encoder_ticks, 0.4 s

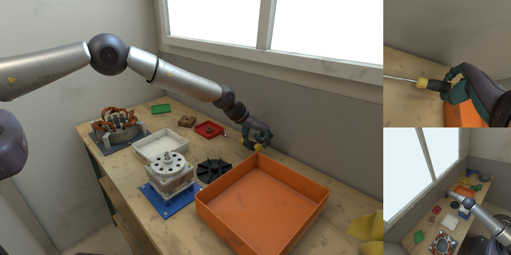R joints 16 84 -8 35 -16 25 22, 787 -279 885, -2 -15 -99, 89 -45 5, 32, tips 15 25 125, 22 65 124, 6 80 125, -10 40 66, -22 39 60. Torso joints 800. Base. Camera 221 -652 1360, 51 69 -51, 78 -62 -5
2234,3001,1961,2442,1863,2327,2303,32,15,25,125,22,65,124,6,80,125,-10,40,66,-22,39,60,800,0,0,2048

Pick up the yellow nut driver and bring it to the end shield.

2290,2847,2139,2511,1961,2435,2201,16,17,41,121,21,52,119,6,80,126,-10,40,66,-21,39,59,800,0,0,2048
